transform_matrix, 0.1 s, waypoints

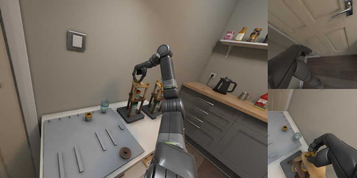R 332 -682 312, 0 0 -100, 100 0 0, 10, tips 14 34 125, 24 59 125, 7 58 126, -10 43 57, -22 41 52. L 569 79 382, 0 0 -100, -100 0 0, 96, tips 15 12 123, 21 -106 124, 4 -106 125, -13 -107 122, -28 -104 102. Base. Head -68 17. Camera 161 -89 498, 27 -89 -37, -90 -37 23
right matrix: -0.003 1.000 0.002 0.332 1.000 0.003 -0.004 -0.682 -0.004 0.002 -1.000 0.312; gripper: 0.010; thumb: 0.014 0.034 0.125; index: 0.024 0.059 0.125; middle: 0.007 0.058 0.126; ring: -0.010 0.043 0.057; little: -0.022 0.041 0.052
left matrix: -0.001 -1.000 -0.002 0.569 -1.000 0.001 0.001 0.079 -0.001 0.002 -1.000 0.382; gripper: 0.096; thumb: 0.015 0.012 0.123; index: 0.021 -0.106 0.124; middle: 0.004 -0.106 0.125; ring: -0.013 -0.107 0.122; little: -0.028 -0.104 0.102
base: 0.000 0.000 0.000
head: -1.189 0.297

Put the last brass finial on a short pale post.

right matrix: -0.003 1.000 0.005 0.331 1.000 0.004 -0.015 -0.682 -0.015 0.005 -1.000 0.308; gripper: 0.000; thumb: 0.015 0.042 0.123; index: 0.023 0.055 0.124; middle: 0.006 0.054 0.124; little: -0.022 0.042 0.052
left matrix: 0.000 -1.000 -0.002 0.568 -1.000 0.000 0.001 0.079 -0.001 0.002 -1.000 0.382
head: -1.186 0.298
